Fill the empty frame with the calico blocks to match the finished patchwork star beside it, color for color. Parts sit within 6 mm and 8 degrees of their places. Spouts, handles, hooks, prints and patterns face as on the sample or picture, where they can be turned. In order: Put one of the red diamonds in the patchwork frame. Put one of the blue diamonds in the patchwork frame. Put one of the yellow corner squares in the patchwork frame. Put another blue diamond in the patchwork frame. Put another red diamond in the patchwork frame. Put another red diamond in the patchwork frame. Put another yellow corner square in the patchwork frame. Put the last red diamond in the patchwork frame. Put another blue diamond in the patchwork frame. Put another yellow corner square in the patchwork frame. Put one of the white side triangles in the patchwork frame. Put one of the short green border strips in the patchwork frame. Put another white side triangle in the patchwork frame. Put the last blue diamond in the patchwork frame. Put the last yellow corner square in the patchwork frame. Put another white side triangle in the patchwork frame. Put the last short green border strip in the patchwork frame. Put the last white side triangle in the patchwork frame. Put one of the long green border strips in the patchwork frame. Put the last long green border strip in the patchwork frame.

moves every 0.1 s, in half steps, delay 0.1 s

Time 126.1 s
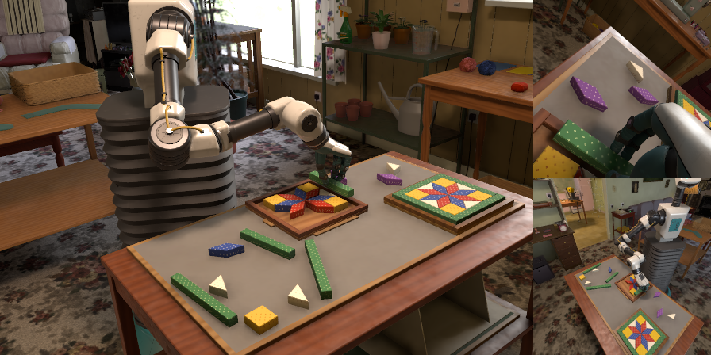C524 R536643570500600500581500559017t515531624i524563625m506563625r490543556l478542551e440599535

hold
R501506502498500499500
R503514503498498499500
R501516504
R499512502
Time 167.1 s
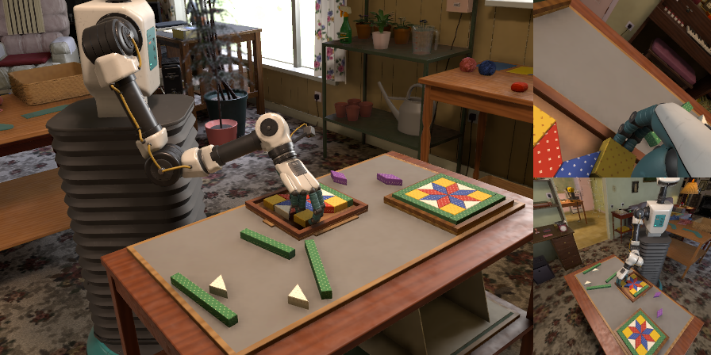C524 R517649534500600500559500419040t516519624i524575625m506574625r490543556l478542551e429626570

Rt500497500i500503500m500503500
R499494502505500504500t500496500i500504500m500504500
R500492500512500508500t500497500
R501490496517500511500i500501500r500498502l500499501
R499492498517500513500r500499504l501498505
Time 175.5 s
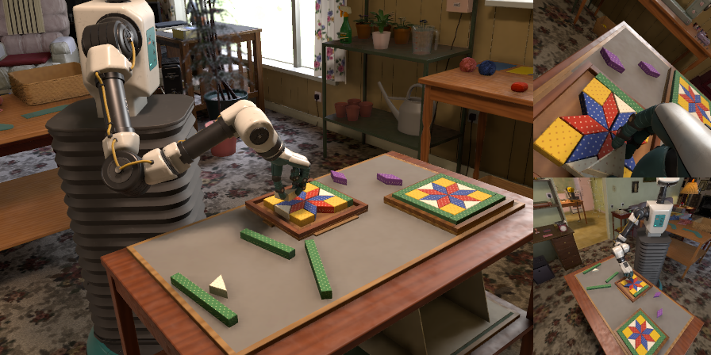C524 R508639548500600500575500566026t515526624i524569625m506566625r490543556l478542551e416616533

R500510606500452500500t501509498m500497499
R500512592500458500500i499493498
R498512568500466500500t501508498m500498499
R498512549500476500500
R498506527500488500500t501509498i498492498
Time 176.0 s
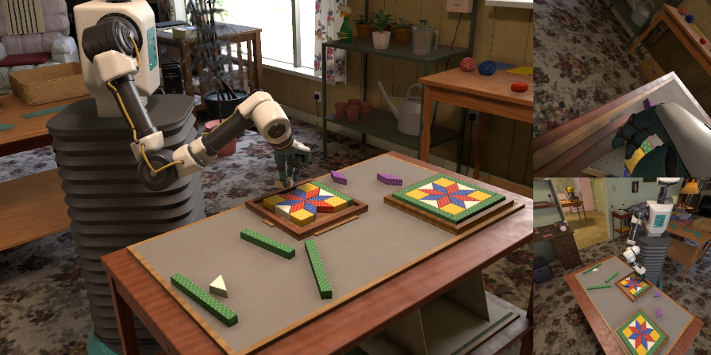C524 R509642572501600500545500589026t515526624i524569625m506566625r490543556l478542551e428624559

hold
Rt501511498
hold
Ri499491498
R498502501500498500500
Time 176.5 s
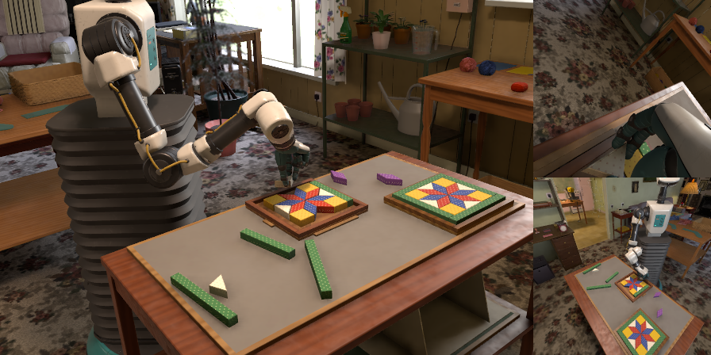C524 R509643575501600500540500592026t515526624i524569625m506566625r490543556l478542551e430625563

R498510501500494500500t501510498i499492499
R498520501500494500500t501509498i498493499m501498500
R499524502500496500500t500508499
R497520503t500506499i498494499m501499500
R497510503t500505499i499495499r500500501l500500501
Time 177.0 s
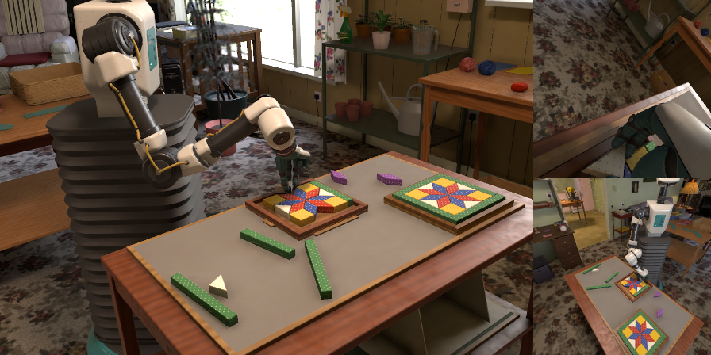C524 R508648575500600500537500593026t515526624i524569626m506566625r490543556l478542551e429625563

R497504503t500504499i499496499m501500500r500499502l500499502
Rt500503499i499497499r500499503l501499503
Rt501502499m500501500r500499503l501499503
Rr500499503l501499503
Rt501504499r500499503
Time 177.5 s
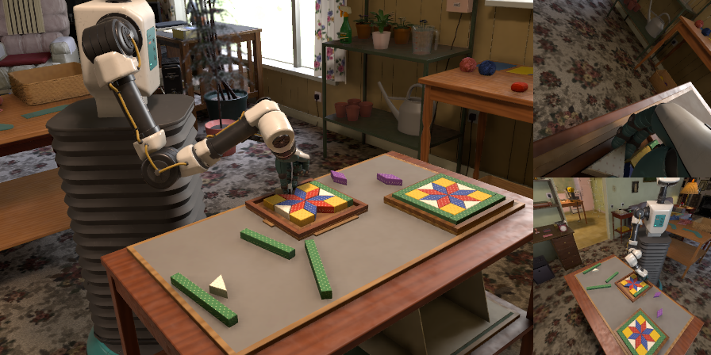C524 R508649576500600500537500593028t515525624i524570626m506567625r490542559l479540554e428625564

Ri499496499m500499499r500499501l500500501
Rt500501500i500499500m501500500r500500499l500500499
R499498502t500499500i500501500m500501500
Rt500496500i500504500m500504500
Rt500495500i500505500m500506500r500501499
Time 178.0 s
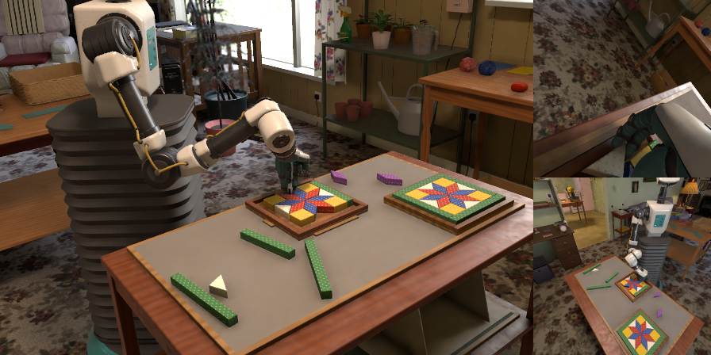C524 R508649576500600500537500593029t515525624i525571626m506567625r490541560l479540555e428625564

hold
R499496504
Ri499500500m500502500r500500502l500500502
Rr500498503l500499502
R498490501r500498504l501499503
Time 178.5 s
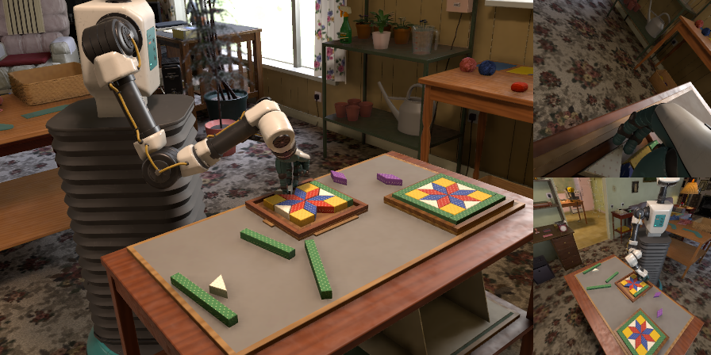C524 R508649576500600500537500593039t515520624i524575626m506573625r490542560l478540555e429625564

R497484503r500498503l501499503
R497482510r500500502l500500502
R496486522r500500502l500500502
R491492543
R488496561r500500502
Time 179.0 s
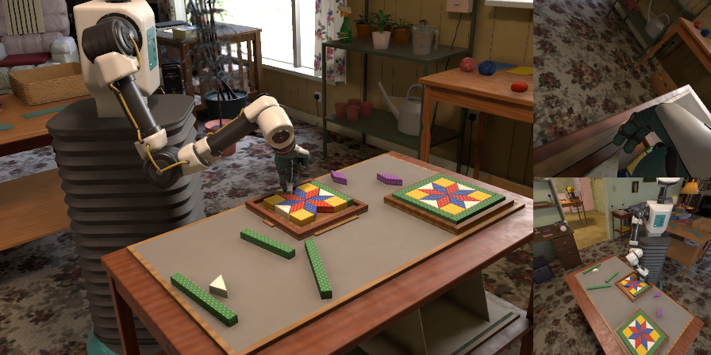C524 R508647578501600500537500593039t515520624i524575626m506574625r490540565l479539559e429625566

R488502553
R493504529
R497510510
R500510500
R503506488
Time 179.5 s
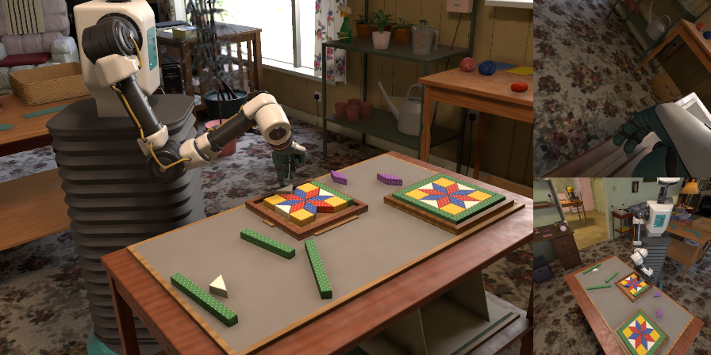C524 R507648587500600500537500593039t515520624i524575626m506574625r491540566l479539559e428627577

R509502478
R510498474
R509496478
R506496487
hold
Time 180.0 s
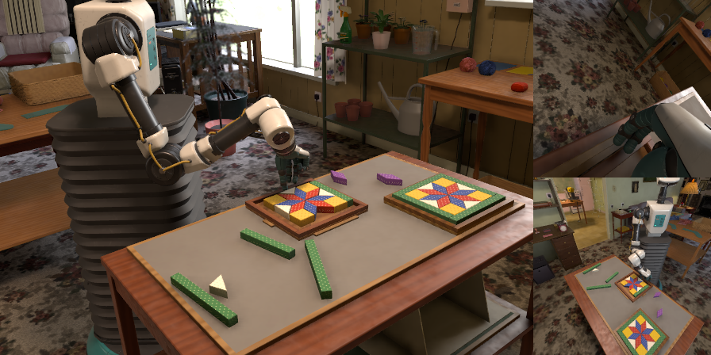C524 R509649581500600500537500593039t515520624i524575626m506574625r491540566l479539559e429626571

R499492502
R496486505
R496482505
R497482503
R499484502
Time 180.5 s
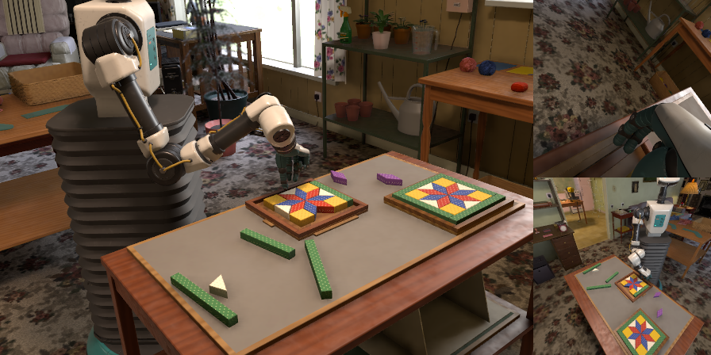C524 R509647581500600500537500593039t515520624i524575626m506574625r491540566l479539559e430626571

hold
hold
hold
R494490486500502500500t500502500i500498499
R489482466500506500500t501506499i500496499m500498499r500500498l500501499
R485478439500510500500t500501500i500498500m501500500r499500500l500501500
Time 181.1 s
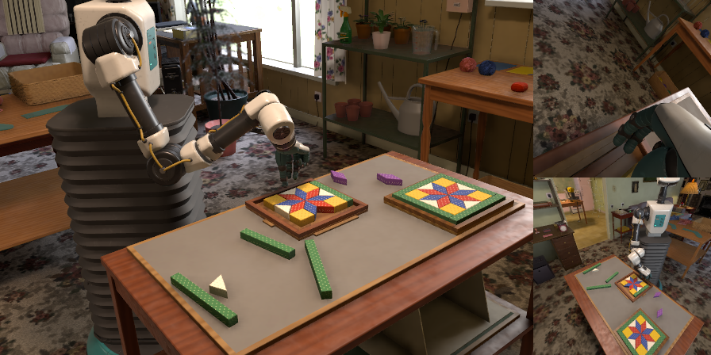C524 R508645580500600500538500593037t515521624i524573625m506574625r491540566l479539559e430625569

R481478423500512500500t500504500i500497500m500498500r500500499l500500499
R476482405500514500500t500499501i500499501m500498501r500500501l500500501
R474484396500516500500t500502500i500499500m500499500
R474490392499518502500t500499500
R474492392500518500500m500499500
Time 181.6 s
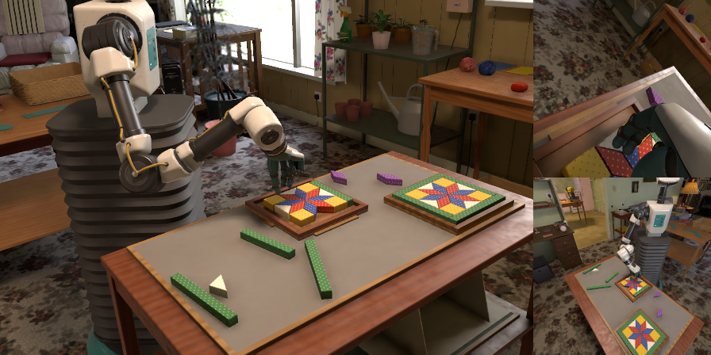C524 R503641558500600500548500588032t515524624i524571626m506571625r490540566l479539560e421620542

R474496392500516500500
R474498392500516500500
R476504391500518500500
R475508395500518500500
R477510401498516499500
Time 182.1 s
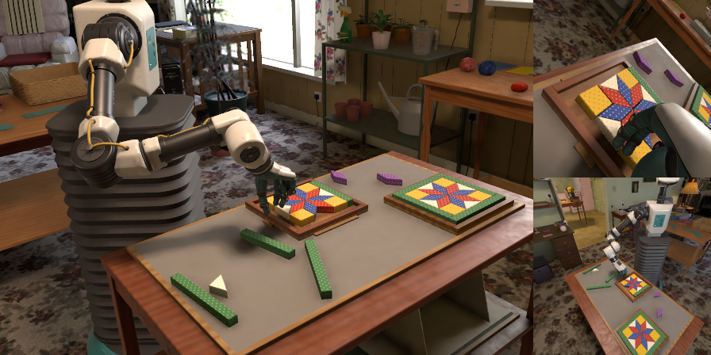C524 R497642531500600500561500580032t515523624i524571625m506570625r490540566l479539560e406598513

R480512413498514499500
R486516435498510499500
R490516455500506500500
R494510479
R496502493500502500500
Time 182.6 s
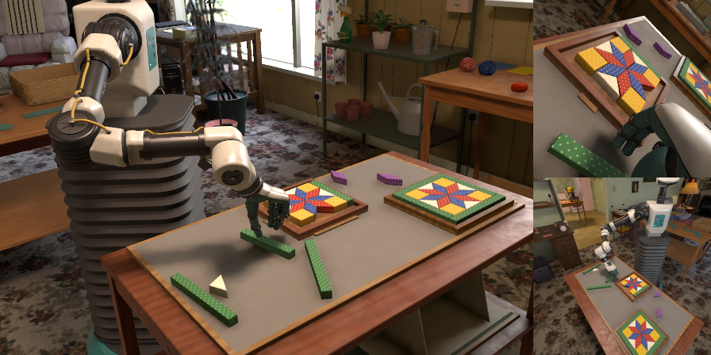C524 R493646513500600500568500574032t515523624i524571625m506570625r490540566l479539560e401583503

hold
hold
R499498502
R499506502
R501518502
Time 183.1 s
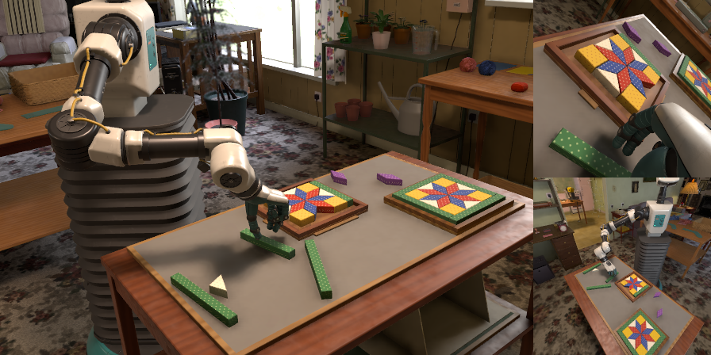C524 R493646512500600500568500573032t515523624i524571625m506570625r490540566l479539560e401582503

R501526502
R501524502
R499514502
hold
hold
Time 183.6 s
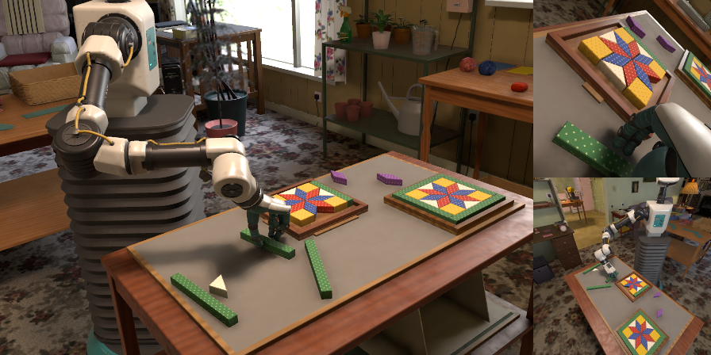C524 R493652513500600500568500573032t515523624i524571625m506570625r490540566l479539560e402589506

hold
R499498504t500510500i500490500m500490500
R499500502t500504500i500498500m500498500r500500499l500500499
Ri500496500m500497500r499500500l501500500
Rt500504500i500495500m500496500
Rt500503500i500495500m500495500
Rt500504500i500496500m500495500
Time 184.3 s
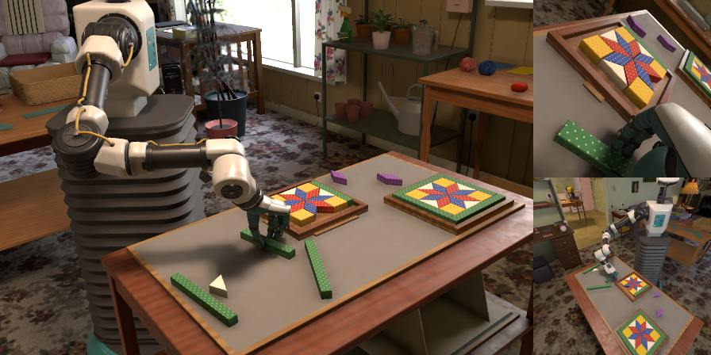C524 R493652513500600500568500573022t515528624i524565626m506565625r490540566l479539559e402589507

Rt500502499m500499499r501500500
Rt501507498i499497499m500498499r501500498l500500498
R499490502t501512497i499495498m500496498r500500497
R499482502r500500497l501500497
R499470504t501512497i499493498m500494498r500500497
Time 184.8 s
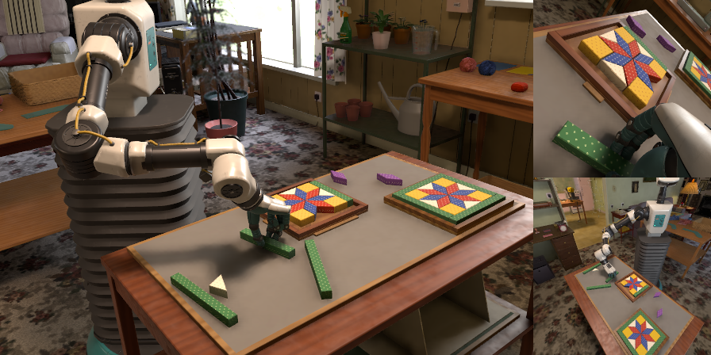C524 R493651512500600500568500573017t515530624i524563626m507563625r490540564l479539558e402589507

R498460506t501511497r500500497l501500498
R502452515500502500500r500500497l500500498
R505452533500506500500r500500497l500500498
R511460555500510500500
R512470570500512500500i499494498r500501497l500501498
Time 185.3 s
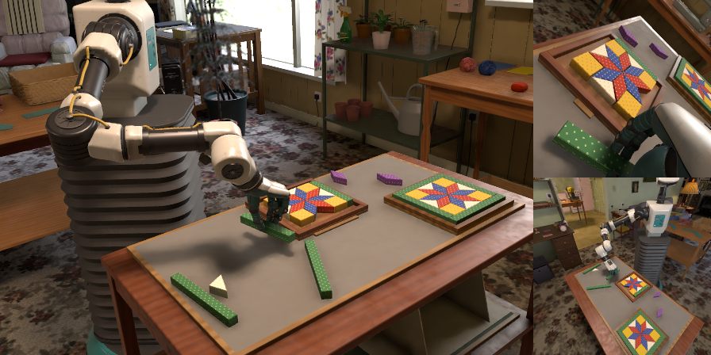C524 R494642516500600500570500572017t515530624i524562626m507563625r490540560l479539555e401580502

R517482584500516500500
R517492591500516500500
R518502589501516498500r499501498l500501498
R517508578501514498500
R511514560500512500500
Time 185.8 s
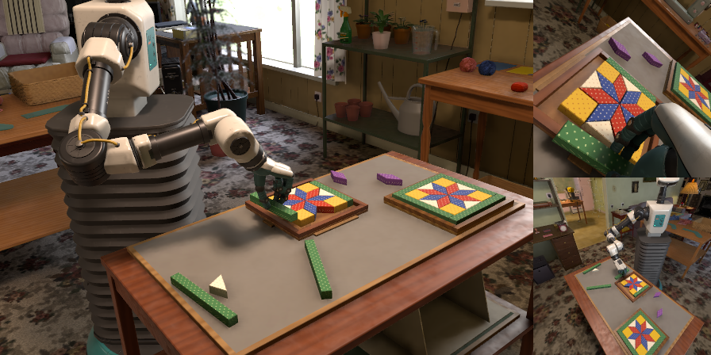C524 R498640536500600500578500562017t515530624i524562625m507563625r490541557l478541552e401595511

R508516542500508500500r500502499l500501499
R504510522
R502502509
hold
hold
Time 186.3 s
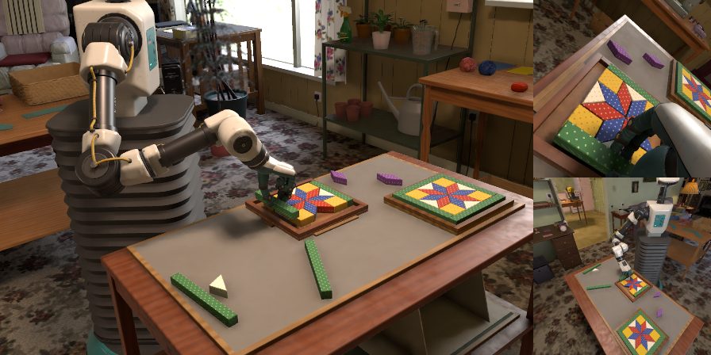C524 R500643544500600500581500558017t515530624i524562625m507563625r490543556l478542551e403610523

hold
R499506504498502499500
R499514504496502499500
R499518504496502499500
R501512502
R503508505
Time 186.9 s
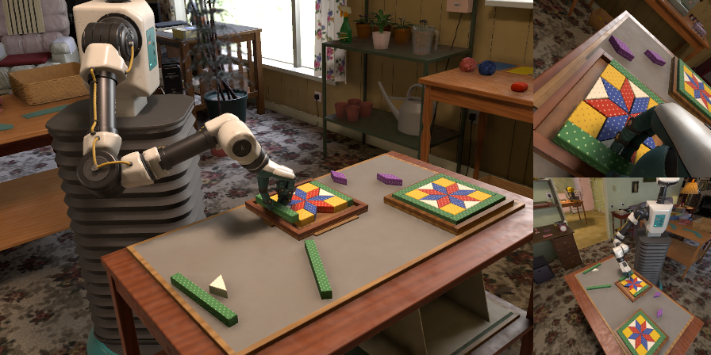C524 R500646544501600498582500557017t515530624i524562625m507563625r490543556l478542551e403612526

R507502506
hold
hold
hold
R499498502t501508498i500496499m499496498
R499500502t500503499i500499499m500499499
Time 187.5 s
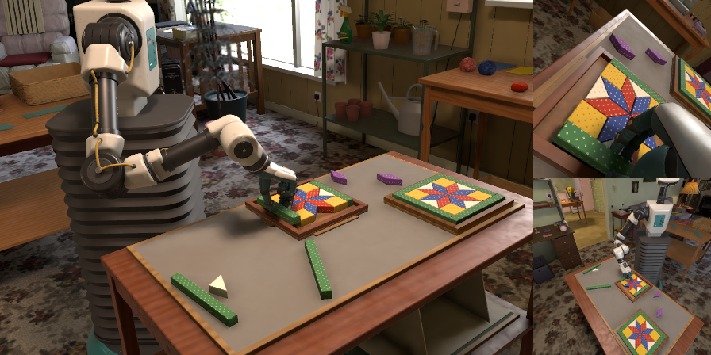C524 R500647544501600498582500557017t515530624i524562625m507563625r490543556l478542551e404614528

Rt500499500i500501500m500501500
Rt500497500i500503500m500503500
Rt500496500i500504500m500504500
hold
R499494502t500499500
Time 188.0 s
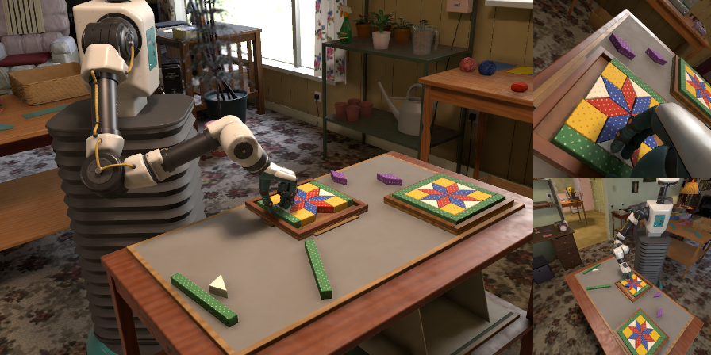C524 R500647544501600498582500557024t515527624i524565625m507566625r490543556l478542551e404614528

R499490502
R499490502i500501500m500501500r500499502l500499501
Rr500498504l500498504
Rl501498506
Rr500499506l501499503
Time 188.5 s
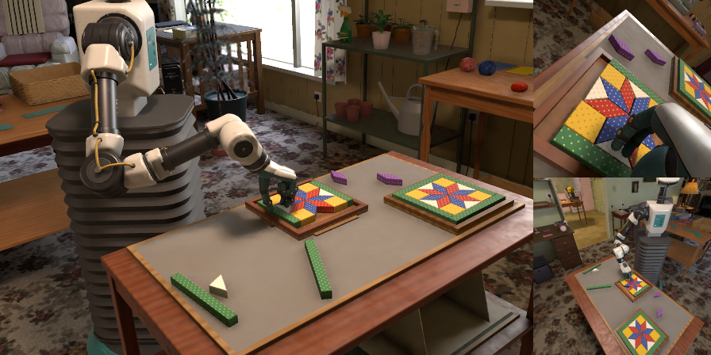C524 R500646544501600498582500557026t515526624i524567625m507568625r490541558l478541553e404613528

Rl500500502
Rr500499504l500500502
Rr500499503
R495494494500498500500t500491500i500509500m500509500r500500502
R489490480500494500500r500500502l500500502
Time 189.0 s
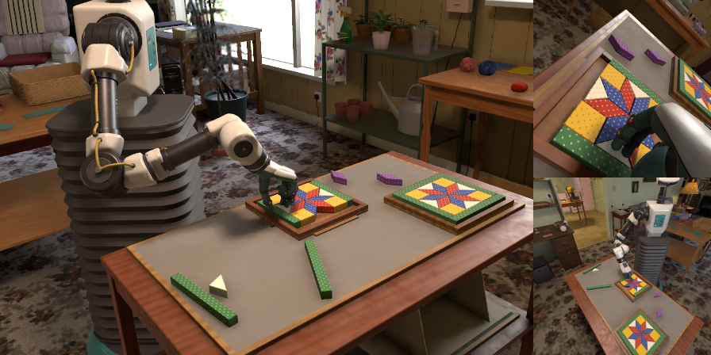C524 R500646544501600498582500557026t515526624i524568625m507568625r490540565l478540557e404613528

R479490458502488501500
R472494440502482501500
R465498423501478502500l501499501
R459498413501476502500
R455496407502474501500
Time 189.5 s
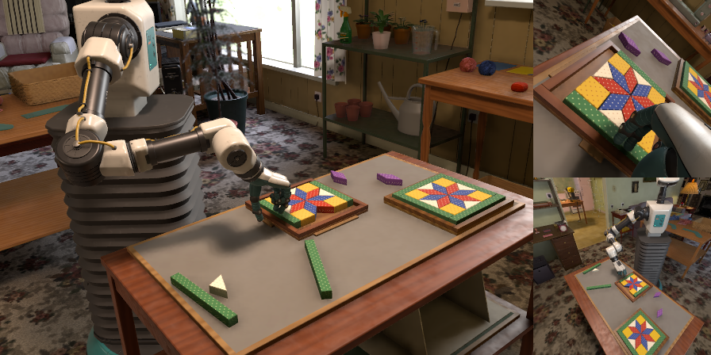C524 R494645531500600499573500568044t515517624i524576625m507577625r490540566l478539559e399596511

R455496405500472500500
R456494403500472500500
R455494405500472500500
R455494405500472500500
R455496407500472500500
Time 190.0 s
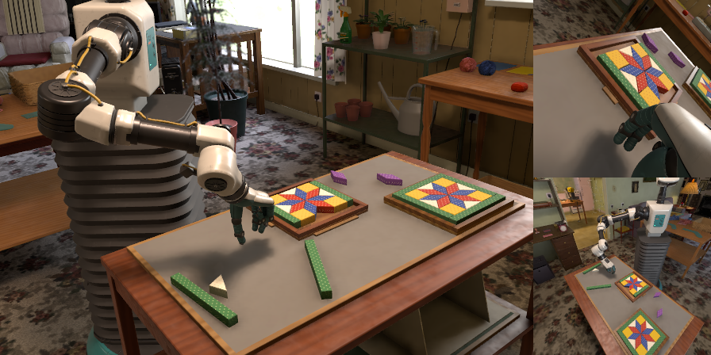C524 R483645506500600499556500583044t515517624i524576625m507577625r490540566l479539560e400565498

R453496405500472500500
R451496404499472502500
R455496412499474502500
R459496419499476502500
R466500438499480502500
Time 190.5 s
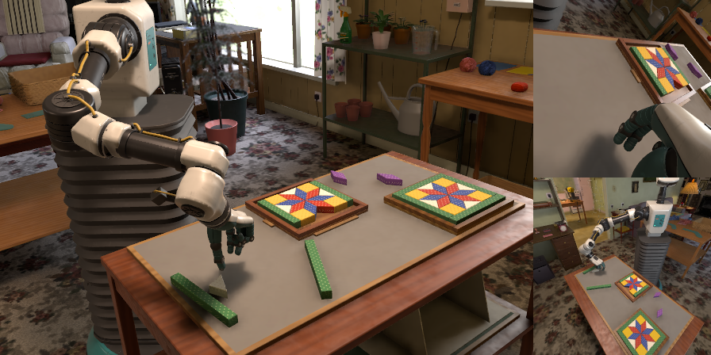C524 R472645483501600500536500593044t515517624i524576625m507577625r490540566l479539560e402570499

R474506455499484502500
R483506474499490502500
R492502491
hold
hold
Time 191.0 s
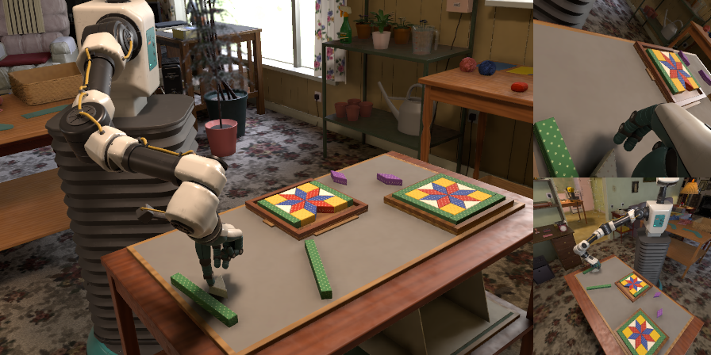C524 R468646474500600501527499596044t515517624i524576625m507577625r490540566l479539560e409578502

hold
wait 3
R498496506
hold
R497496503
hold
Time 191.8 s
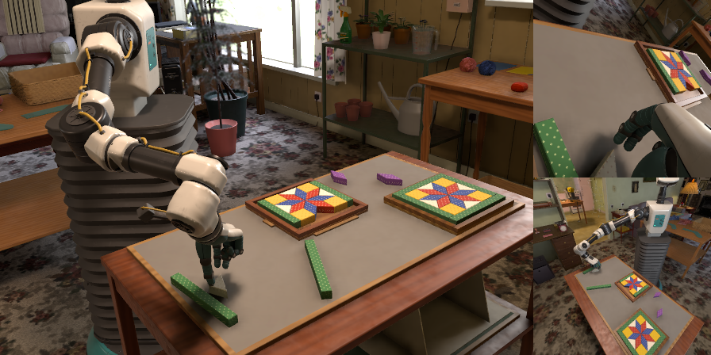C524 R468646474500600500527500596044t515517624i524576625m507577625r490540566l479539560e409578502

hold
R498510506
R498522506
R498526506
R499518504
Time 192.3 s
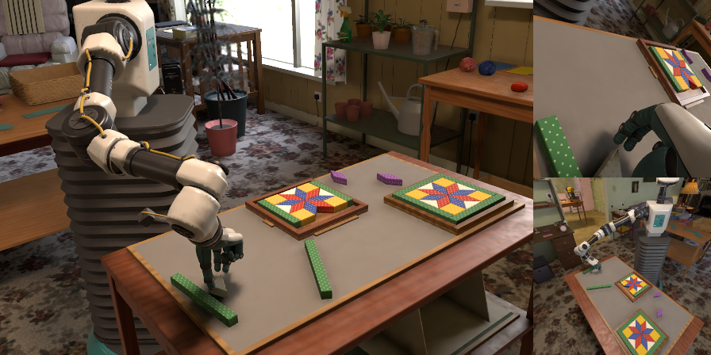C524 R468650474500600500527500596044t515517624i524576625m507577625r490540566l479539560e410580503

R497508503
hold
R497496503
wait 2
R499498504t500505500i500495500m500495500
hold
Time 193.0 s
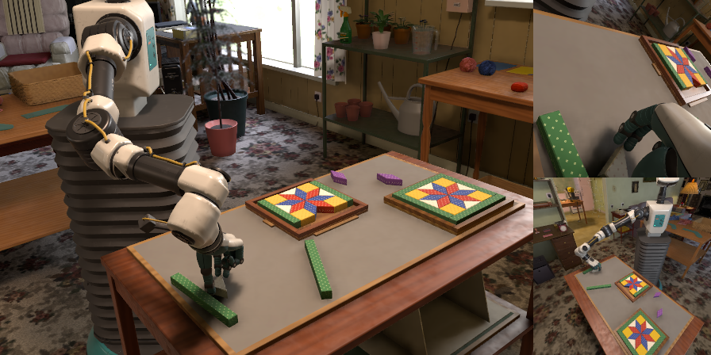C524 R468652474500600500527500596044t515517624i524576625m507577625r490540566l479539560e411583504

Rt500505500m500495500
R497496503t500504500i500496500m500495500
Rt500504500i500496500m500495500
Rt500499500i500498500m500499500
Rt500504499i499500500m500499499r500500499l500500499
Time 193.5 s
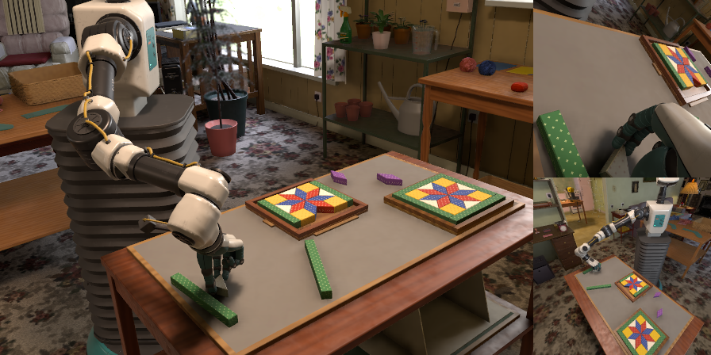C524 R468652474500600500527500596032t515523625i524569625m507570626r490540566l479539560e411583504

Rt501509498i499499499m500497498r500500497l500500498
Rt501512497i499497499m499495498l501500497
Rt501510498i499496499r500500497
R499488504i499495499m500494498r500500497l501501497
R499480504t500507499i499495499r500500497
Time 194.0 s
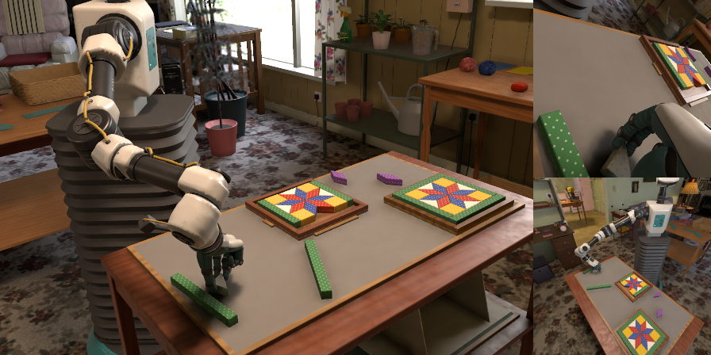C524 R468652474500600500527500596027t516527623i524569625m505570625r490540563l479539557e411583504

R499468504m501494499r500500497l500500498
R498460506500502500500r500500497l500500498
R508452515498508499500t499508498l500500498
R523450530498514499500r500501497l500501498
R540458549500522500500
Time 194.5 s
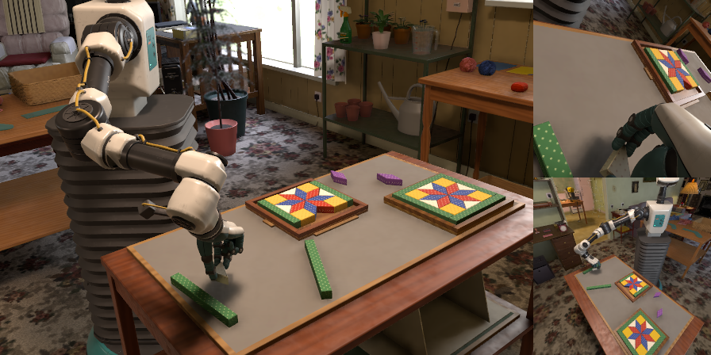C524 R469644475500600499530501595027t515526624i524568625m506569625r491540559l479540553e407577501

R554468564501530498500
R565478576501536498500r499501499l500501499
R574482582501540498500
R577488585501544498500
R577490585500544500500i499497500r500502499l500501499
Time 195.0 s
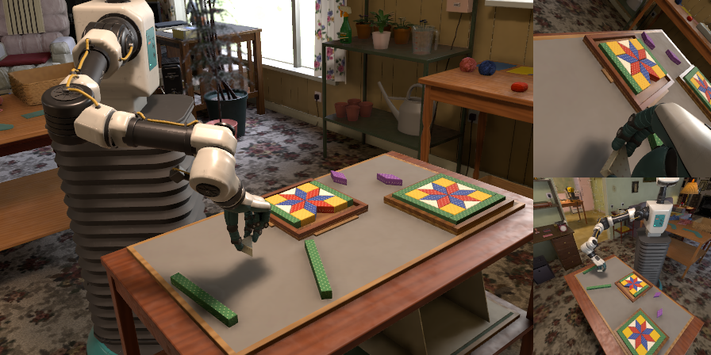C524 R484638492500600499555501583027t514526624i524568625m506569625r490541557l478541552e403567498

R577494585500544500500
R579494584501542498500
R581496585501542498500
R581498587501544498500
R579500586499544498500
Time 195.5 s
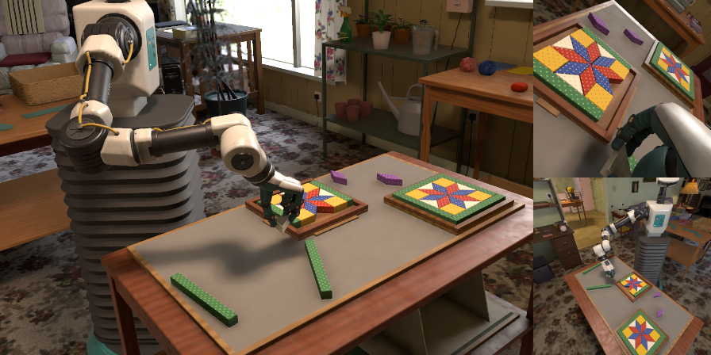C524 R504638512499600500581501558027t514526624i524567625m506569625r490543556l478542551e406586505

R577502583499544498500
R577506583498542499500
R577510583500542500500
R571512577498540499500
R560512566498534499500
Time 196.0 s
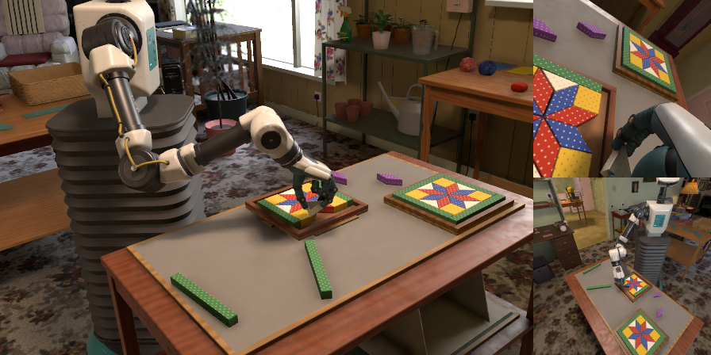C524 R523640533500600501597500525027t514526624i524567625m506569625r490543556l478542551e424614534

R543516550498526499500
R529516536498518499500
R515510521498510499500
hold
hold
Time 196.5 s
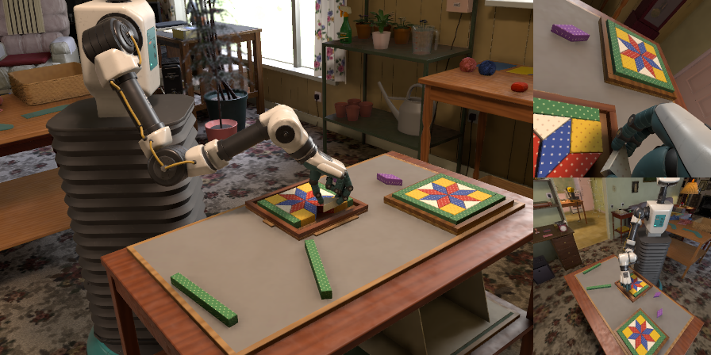C524 R533643542500600500600500508026t514526624i524567625m506569625r490543556l478542551e435620555

hold
hold
hold
R498498499
R499498498
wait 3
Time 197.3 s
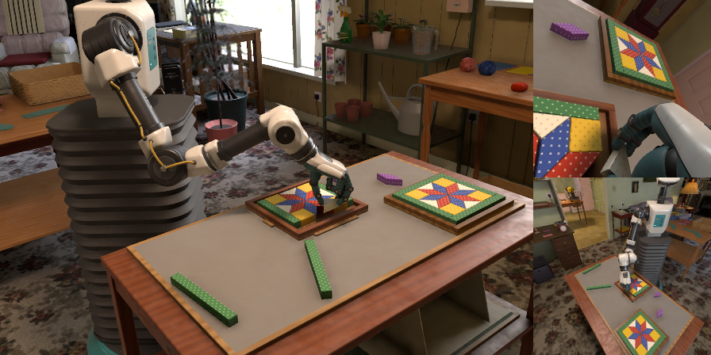C524 R532644542500600500600500508026t514527624i524567625m506569625r490543556l478542551e435620555

R497496503500508500500
R497496503500512500500
R497504503500510500500
R499512502t501507499m500494498
R499522502500502500500
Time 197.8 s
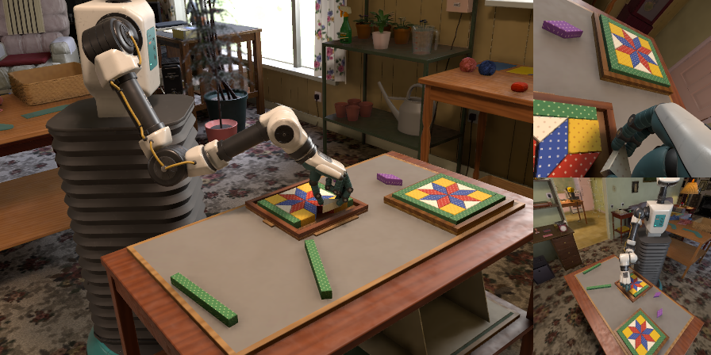C524 R532644542500600500600500502026t514527624i524567625m506569625r490543556l478542551e435621557

R499522502
R498516501
R498508501
R500500500500500500500
hold
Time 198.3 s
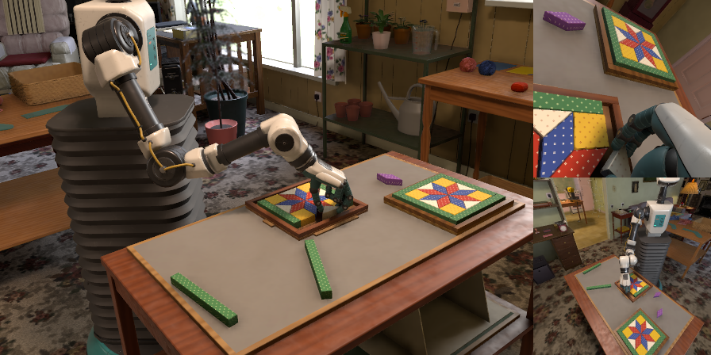C524 R532649542500600500600500502026t515526624i524567625m505569625r490543556l478542551e434622558

hold
hold
R497498503t500506499m501495498
Rt500502500i500499500m500498500
Rt500499500i500501500m500501500
R499498502t500497500i500504500m500504500
